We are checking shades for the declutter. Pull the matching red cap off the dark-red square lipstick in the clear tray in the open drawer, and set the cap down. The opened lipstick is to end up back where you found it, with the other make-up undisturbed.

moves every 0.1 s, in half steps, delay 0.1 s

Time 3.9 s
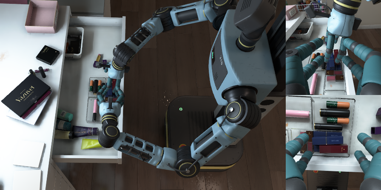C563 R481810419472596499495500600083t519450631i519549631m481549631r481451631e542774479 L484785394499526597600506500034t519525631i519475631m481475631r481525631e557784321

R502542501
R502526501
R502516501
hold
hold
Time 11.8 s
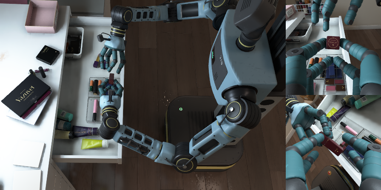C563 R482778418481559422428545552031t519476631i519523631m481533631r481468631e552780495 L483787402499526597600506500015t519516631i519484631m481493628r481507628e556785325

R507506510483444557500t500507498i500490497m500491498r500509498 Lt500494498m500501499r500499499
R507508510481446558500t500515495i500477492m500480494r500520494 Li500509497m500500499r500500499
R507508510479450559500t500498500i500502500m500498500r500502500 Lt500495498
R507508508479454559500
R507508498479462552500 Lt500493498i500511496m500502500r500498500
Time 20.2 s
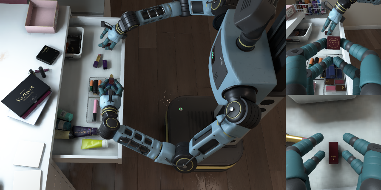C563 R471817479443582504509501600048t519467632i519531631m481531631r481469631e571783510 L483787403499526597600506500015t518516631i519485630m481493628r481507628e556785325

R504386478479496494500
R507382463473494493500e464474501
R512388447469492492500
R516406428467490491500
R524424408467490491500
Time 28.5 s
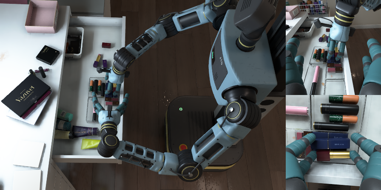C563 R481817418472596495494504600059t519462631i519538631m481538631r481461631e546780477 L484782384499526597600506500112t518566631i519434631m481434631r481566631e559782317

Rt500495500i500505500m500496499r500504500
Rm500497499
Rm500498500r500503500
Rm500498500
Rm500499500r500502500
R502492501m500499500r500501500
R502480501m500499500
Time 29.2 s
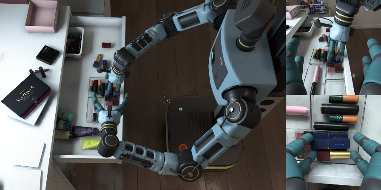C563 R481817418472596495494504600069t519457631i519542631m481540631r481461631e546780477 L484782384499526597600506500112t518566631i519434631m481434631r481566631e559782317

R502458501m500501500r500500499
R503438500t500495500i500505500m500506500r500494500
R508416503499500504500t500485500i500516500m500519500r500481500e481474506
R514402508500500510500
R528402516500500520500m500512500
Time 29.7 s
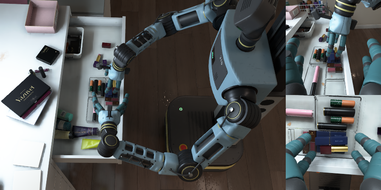C563 R482806418470595494494504600087t519448632i519551631m481550631r481450632e544777478 L484783384499526597600506500112t518566631i519434631m481434631r481566631e559782317

R541408523501500528500r500495499
R550418527501500536500
R553426527501500538500
R545442523501500533500
R535458516501500523500
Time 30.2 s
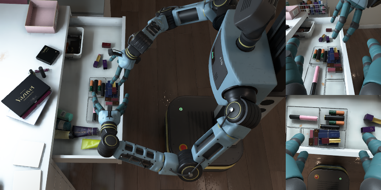C563 R490787422449586494493503600099t519443631i519558631m481558631r481442631e546777486 L484782384499526597600506500112t518566631i519434631m481434631r481566631e559782317

R520478510500500513500
R509490504
hold
hold
hold
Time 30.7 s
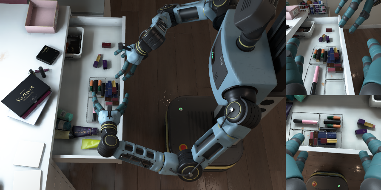C563 R493783424443582495493502600099t519443631i519558631m481558631r481442631e547777488 L484782384499526597600506500112t518566631i519434631m481434631r481566631e558782317

hold
hold
hold
hold
hold
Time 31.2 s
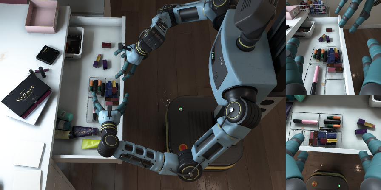C563 R493783424443582495493502600099t519443631i519558631m481558631r481442631e547777488 L484782384499526597600506500112t518566631i519434631m481434631r481566631e558782317

hold
hold
hold
hold
hold
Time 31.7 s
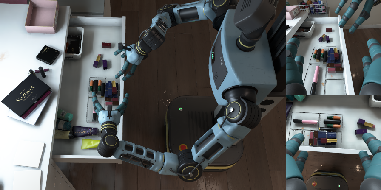C563 R493783424443582495493502600099t519443631i519558631m481558631r481442631e547777488 L484782384499526597600506500112t518566631i519434631m481434631r481566631e558782317

done
